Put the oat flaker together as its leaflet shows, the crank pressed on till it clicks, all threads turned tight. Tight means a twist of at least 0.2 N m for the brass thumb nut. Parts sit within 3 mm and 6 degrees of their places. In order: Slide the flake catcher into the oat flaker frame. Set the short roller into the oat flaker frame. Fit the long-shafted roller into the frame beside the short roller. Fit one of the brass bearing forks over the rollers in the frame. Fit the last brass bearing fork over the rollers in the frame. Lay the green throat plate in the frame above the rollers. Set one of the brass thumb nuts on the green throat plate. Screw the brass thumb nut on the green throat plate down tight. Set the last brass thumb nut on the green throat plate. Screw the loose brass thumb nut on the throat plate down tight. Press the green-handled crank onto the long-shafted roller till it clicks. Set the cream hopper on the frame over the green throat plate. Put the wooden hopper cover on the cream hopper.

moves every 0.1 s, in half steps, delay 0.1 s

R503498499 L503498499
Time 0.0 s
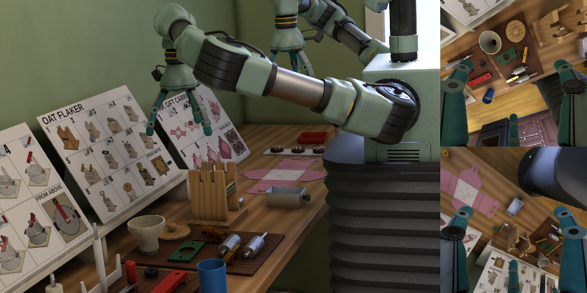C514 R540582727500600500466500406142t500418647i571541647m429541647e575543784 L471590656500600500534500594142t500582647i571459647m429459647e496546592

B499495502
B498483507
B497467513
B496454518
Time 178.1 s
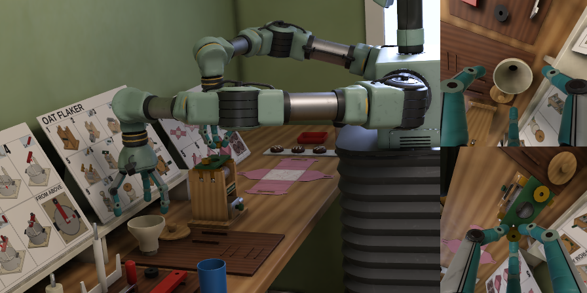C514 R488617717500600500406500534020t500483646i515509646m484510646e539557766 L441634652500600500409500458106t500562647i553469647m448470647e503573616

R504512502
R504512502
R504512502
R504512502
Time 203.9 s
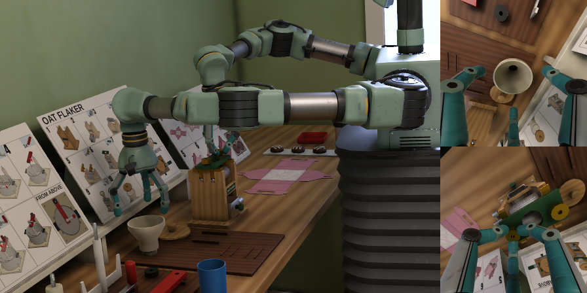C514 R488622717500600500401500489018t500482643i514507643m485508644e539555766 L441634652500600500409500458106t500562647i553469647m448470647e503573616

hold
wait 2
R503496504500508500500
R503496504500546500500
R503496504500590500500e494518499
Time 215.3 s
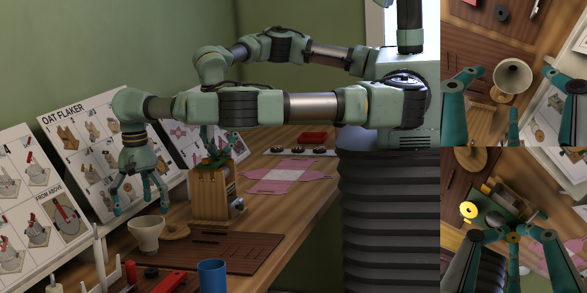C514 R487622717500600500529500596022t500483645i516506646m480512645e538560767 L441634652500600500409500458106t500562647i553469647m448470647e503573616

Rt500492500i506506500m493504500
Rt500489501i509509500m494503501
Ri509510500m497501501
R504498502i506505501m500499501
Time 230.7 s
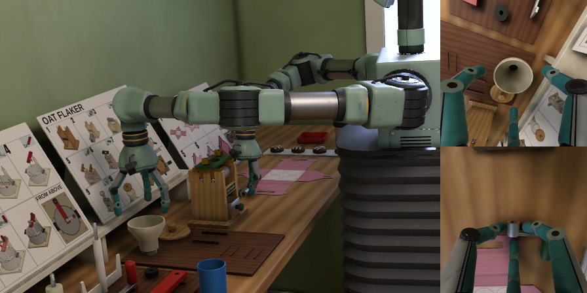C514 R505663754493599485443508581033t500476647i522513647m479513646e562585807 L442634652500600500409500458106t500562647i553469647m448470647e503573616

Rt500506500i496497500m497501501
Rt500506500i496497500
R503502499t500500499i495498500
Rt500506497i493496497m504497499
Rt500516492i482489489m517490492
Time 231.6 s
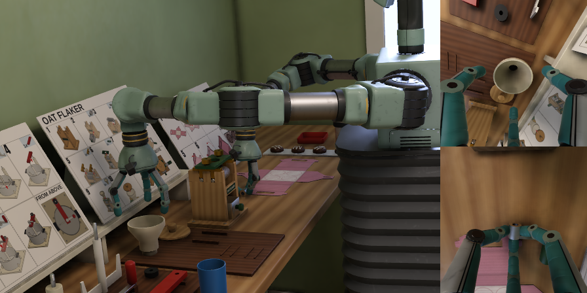C514 R505663754493599485443508582013t500485645i513512645m491505640e562586807 L442634652500600500409500458106t500562647i553469647m448470647e503573616

R502500501
R502500501500500500500t500522487
hold
Ri475477479m515492490
hold
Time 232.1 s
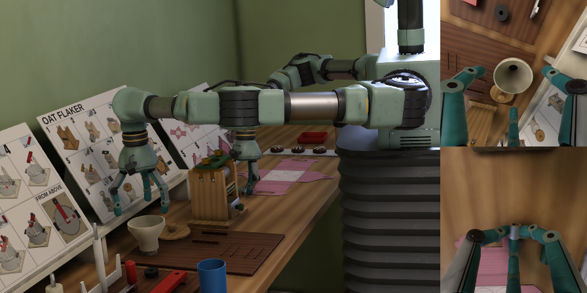C514 R505663754492598484443509582013t500485645i514511645m491505640e562586807 L442634652500600500409500458106t500562647i553469647m448470647e503573616

R502496501i475476479
R503488499
R500468496i476475478m516492489
R498442486500498500500t500520489i478476481m513494492
R493414472t500519490i480477483m512495493
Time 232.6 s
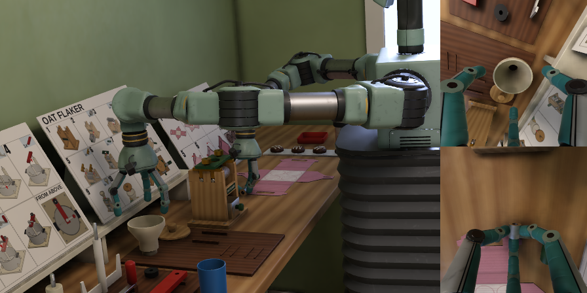C514 R505660753493599484443509582012t500485645i514510645m491505640e562584807 L441634652500600500409500458106t500562647i553469647m448470647e503573616

R492394456500496500500i480477482m511495493
R487386440502494501500t500522488i477476479m514493491
R483386430500494500500t500523486i475476477m515493489
R481406424500494500500m514493490
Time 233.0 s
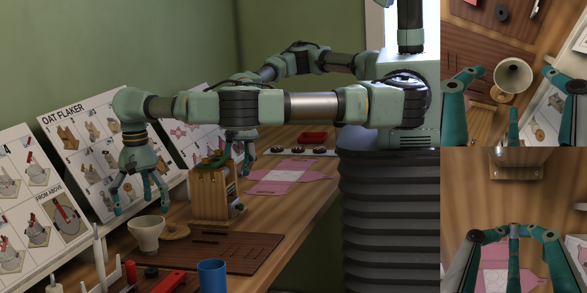C514 R503643745493599484440508580012t500485645i515509645m492505640e558573802 L442634652500600500409500458106t500562647i553469647m448470647e503573616

R480432426500494500500
R483462438
R486486455
R493498474
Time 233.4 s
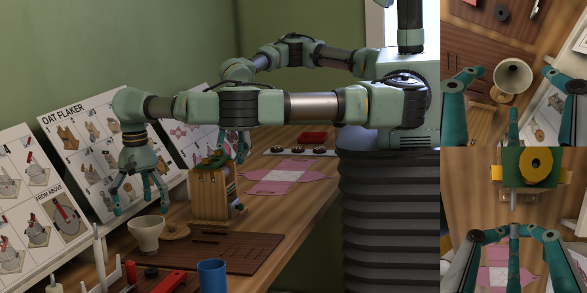C514 R500634735493599484438508578012t500485645i515509645m492505640e553569796 L441634652500600500409500458106t500562647i553469647m448470647e503573616

hold
hold
hold
Rt500523486i475475477m513493491
hold
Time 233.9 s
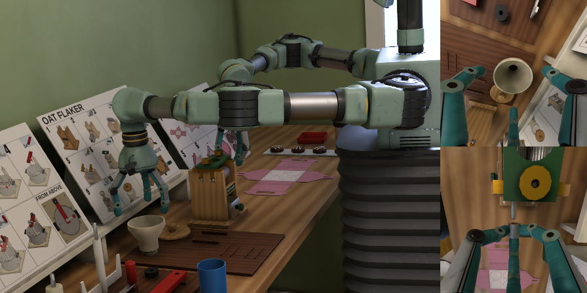C514 R499635732493599484438508578012t500485645i515509645m492505640e551569793 L441634652500600500409500458106t500562647i553469647m448470647e503573616

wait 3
R504496500495500502500
R506496501486502506500
R505496498482504509500
R503498495485504508500t501524485i475474476m512494491
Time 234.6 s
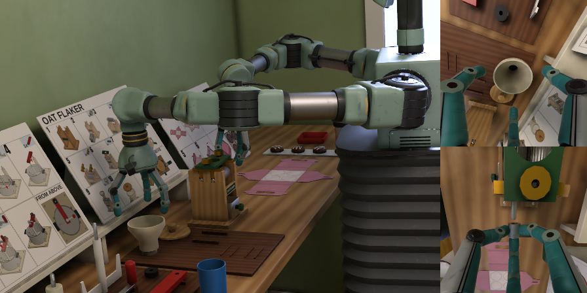C514 R499634732492598480439511578012t500485645i515509645m492505640e553571796 L441634652500600500409500458106t500562647i553469647m448470647e503573616

R499498488
R498498486
R497498483t501523486i476474477m512494492
R496498485
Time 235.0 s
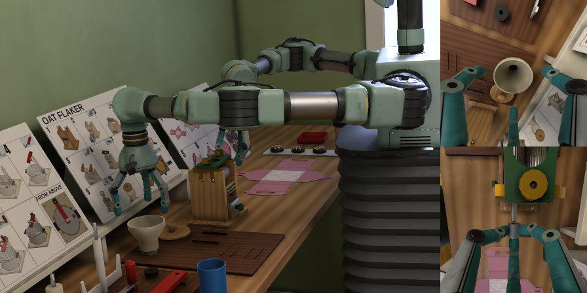C514 R499635730489596475439513578012t500485645i515509645m492505640e553572797 L442634652500600500409500458106t500562647i553469647m448470647e503573616

R495496487
R498496490
hold
hold
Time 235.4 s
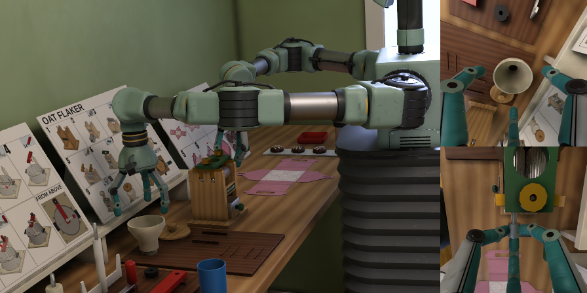C514 R498635728489596475439513578012t500485645i515509645m492505640e552572795 L441634652500600500409500458106t500562647i553469647m448470647e503573616

hold
R501498498t501523486m511494493
R500498496
R498498490
R497496488
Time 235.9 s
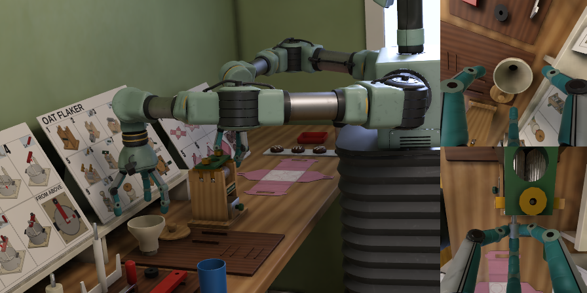C514 R497635727489596475439513578012t500485645i515509645m492505640e551572794 L441634652500600500409500458106t500562647i553469647m448470647e503573616

R498496486
R498496486
R497496483
R494496479
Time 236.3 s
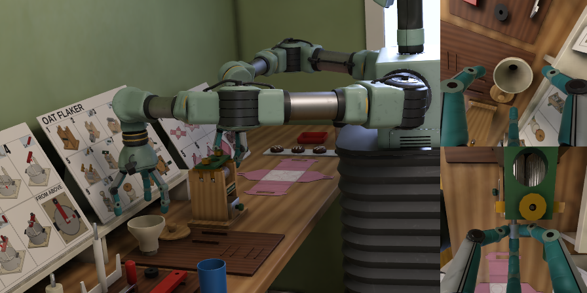C514 R497635727489596476440513579012t500486645i515509645m492506641e550572793 L442634653500600500409500458106t500562647i553469647m448470647e503573616

R492496476t501523486i476473476m511494492
R491498473t501522487
R489498472i473482479m516489488
R486498469
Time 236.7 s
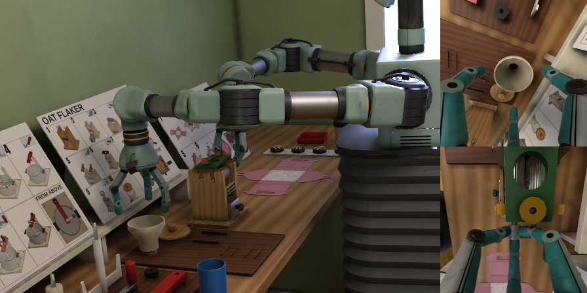C514 R497634725490597476440513579013t500487644i513511645m489508641e549572792 L442634653500600500409500458106t500562647i553469647m448470647e503573617

R484498468
R498498495500500500500
R498500499499500502500
R498500499499500502500
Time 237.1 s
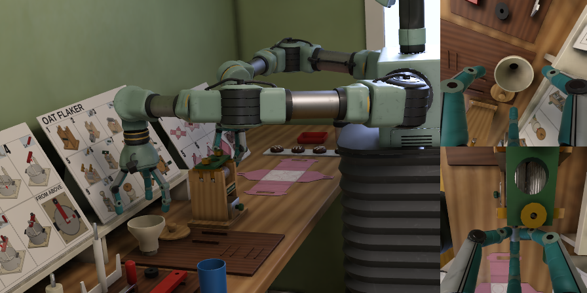C514 R497634725490597476440513579013t500489643i510513645m488510642e548572791 L442634653500600500409500458106t500562647i553469647m448470647e503574617

hold
R498500495
hold
R498500495499500502500
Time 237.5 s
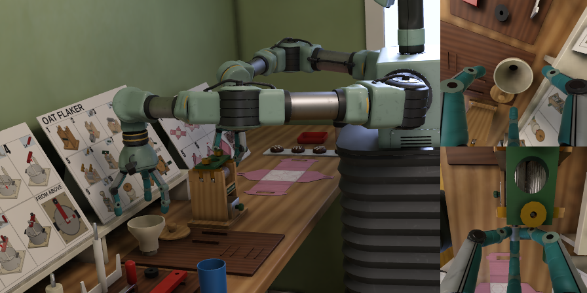C514 R497634725490597476439513578013t500489643i510513645m488509642e549572792 L442634652500600500409500457106t500562647i553469647m448470647e503573616

R497500496
R498500499
R501500503499500502500
R504500506
R505500509i475480478
